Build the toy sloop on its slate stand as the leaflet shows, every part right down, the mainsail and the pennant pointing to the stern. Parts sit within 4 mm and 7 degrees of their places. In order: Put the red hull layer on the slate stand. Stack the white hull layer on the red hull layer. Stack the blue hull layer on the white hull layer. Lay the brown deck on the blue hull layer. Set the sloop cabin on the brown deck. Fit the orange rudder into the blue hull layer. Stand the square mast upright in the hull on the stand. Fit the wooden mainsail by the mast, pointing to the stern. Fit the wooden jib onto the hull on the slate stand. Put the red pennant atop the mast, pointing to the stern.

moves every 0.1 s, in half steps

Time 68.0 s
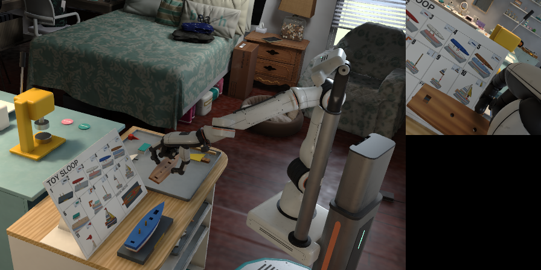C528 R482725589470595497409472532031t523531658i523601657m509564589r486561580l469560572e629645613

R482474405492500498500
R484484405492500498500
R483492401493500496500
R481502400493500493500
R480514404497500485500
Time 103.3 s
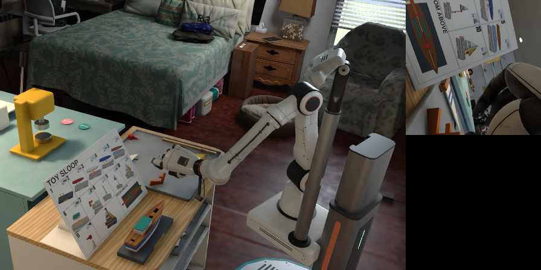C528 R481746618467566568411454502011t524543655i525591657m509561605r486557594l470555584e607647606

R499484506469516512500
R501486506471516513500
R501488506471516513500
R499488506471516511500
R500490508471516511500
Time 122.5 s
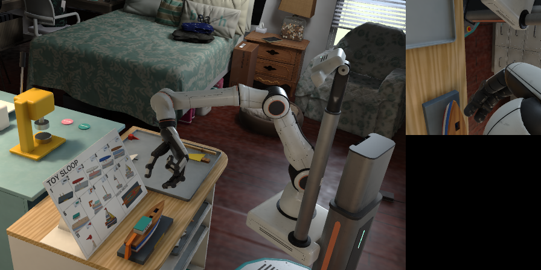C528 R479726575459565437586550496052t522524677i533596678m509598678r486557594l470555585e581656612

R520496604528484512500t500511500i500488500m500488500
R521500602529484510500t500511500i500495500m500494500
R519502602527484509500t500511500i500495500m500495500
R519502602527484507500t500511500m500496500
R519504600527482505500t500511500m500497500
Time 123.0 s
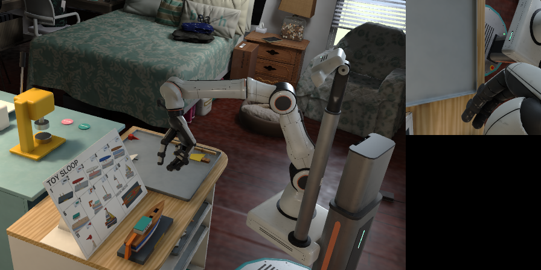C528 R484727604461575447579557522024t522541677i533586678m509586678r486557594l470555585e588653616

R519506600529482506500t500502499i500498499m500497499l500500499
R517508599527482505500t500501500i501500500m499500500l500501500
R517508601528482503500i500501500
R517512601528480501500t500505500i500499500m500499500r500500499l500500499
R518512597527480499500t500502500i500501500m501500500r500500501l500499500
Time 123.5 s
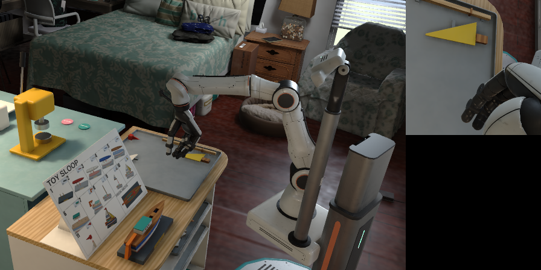C528 R489730632467585459570552549018t522546676i534585678m509585678r486557593l470556584e592651618

R517514599527480497500t500502500i500499500m500499500r500500501
R517516601527480497500t500501500i500501500m500501500r500500501l501500501
R517518599525480497500
R517520599525480495500
R517522599526478493500
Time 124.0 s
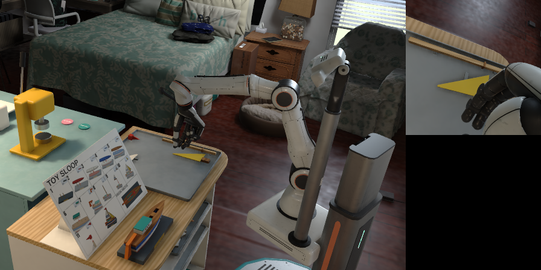C528 R493735657475593471560538570017t522547676i534585678m509586678r486557594l470555585e592652622

R516522597526478491500
R516524597524480490500
R516526597525480489500
R516528597525480489500
R516530595523480488500
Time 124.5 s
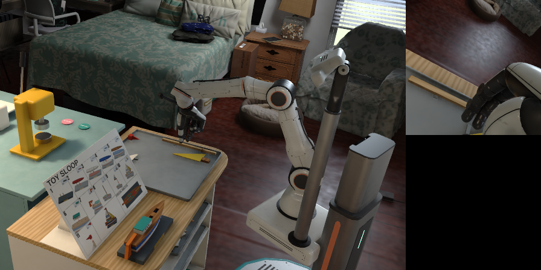C528 R497743684489599488546516587017t522547676i534586678m509586678r486557594l470555585e588654626

R516532587521480488500
R513530578519482487500
R508532551514490492500
R506532524509496496500
R503520507
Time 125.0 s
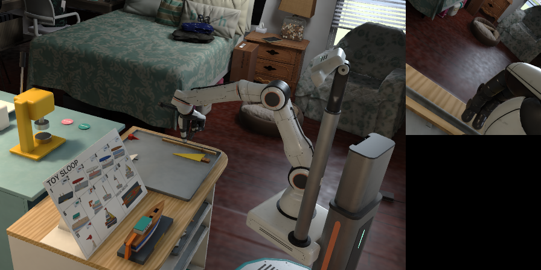C528 R500752702500600499535501594017t522547676i534586678m509586678r486557594l470555585e584657630

hold
hold
hold
hold
R502508498
R502518498
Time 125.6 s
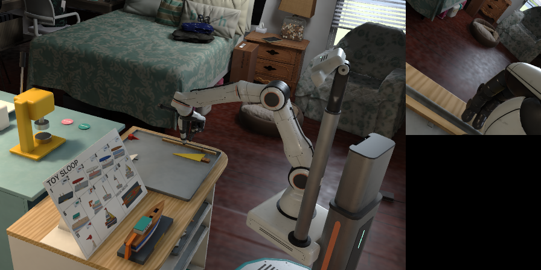C528 R500754702500600500536500593017t522547676i534586678m509586678r486557594l470555585e584657630

R503520494
R502514492
R500510492
R498510491
R498510489
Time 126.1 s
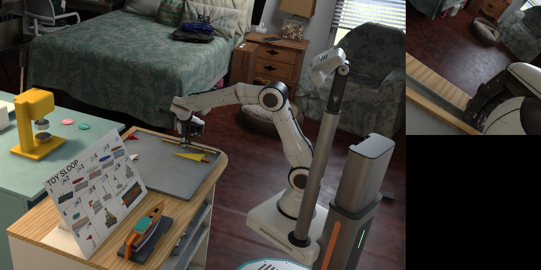C528 R499758700500600500536500593017t522547676i534586678m509586677r486557594l470555585e582658630

R500510490
R501506494
hold
Rm500502501
Rm500502502
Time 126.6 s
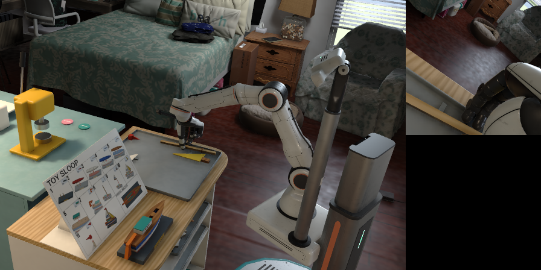C528 R499759698500600501536500593017t522547676i534586678m509584677r486557594l470555585e582658630

hold
Rt499502500i500498500m500500501
Rt499504500i500496500m500496500
Rt500504500i500495500m500495500
Rt500504500i500495500m500496500
Rt500499500i500495500m500501500
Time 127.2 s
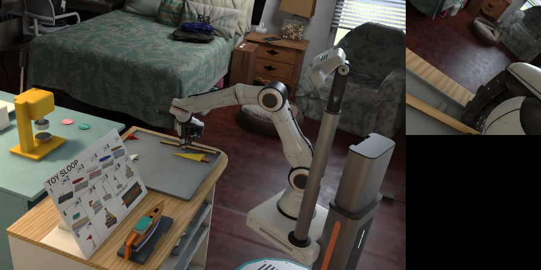C528 R499759699500600500536500593010t521549677i534581678m509581678r486557594l470555585e582658630

Ri500495500
Rt500503499i500499499m500498499
Rt501509498i499499499m500496499r500500498l500500498
Rt501513497i499498499m500494499r500500496l500500496
Rt501513497i499496499m500494498r500500496l501500496
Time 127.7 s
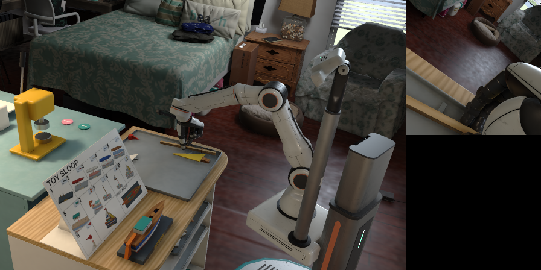C528 R499759699500600500536500593008t521550677i534579678m509581678r486557592l470555583e582658630

Ri499495498r500500496l501501496
R502492500m499493497r500500496l501501496
R502486500r500500496
R502480500r500501496l500501497
R502476500m500494497r500501496l500501497
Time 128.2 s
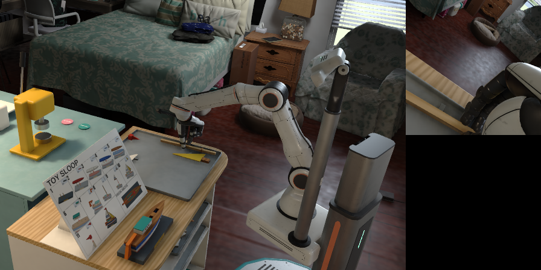C528 R499757699500600500536500593008t521551677i534579678m509580678r486557586l470557577e582657630

R502472500
R502476498r499501496l500501497
R502486498
hold
Rr500502498l500501499
hold
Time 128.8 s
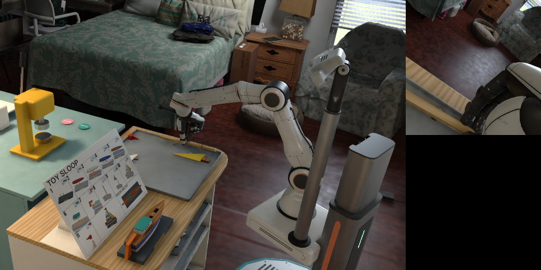C528 R499753698500600500536500593007t522551677i534579678m509580678r486559580l469559573e584657629

hold
Rt500512496r499502499
hold
R504496499
hold
hold
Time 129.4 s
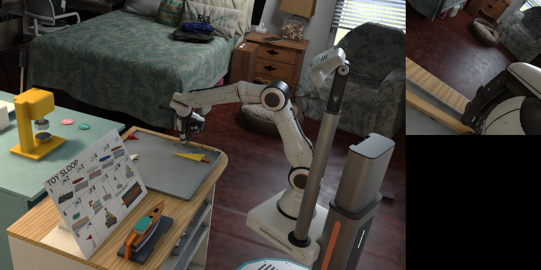C528 R499753698500600500536500593007t522551677i534579678m509580678r485561579l469559572e584657629

hold
R502488482503500505500
R500476459504500511500
R499462433507500518500
R498456418508500522500
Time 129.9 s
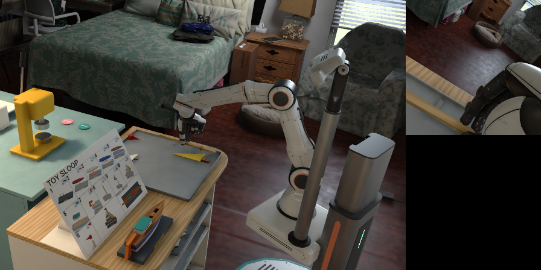C528 R498747688490599504536500593007t522551677i534579678m509580678r485561579l469559572e590653624

R496450407507500526500
R496450407507500526500
R495450403507500526500
R495452403507500526500
R494452405507500526500
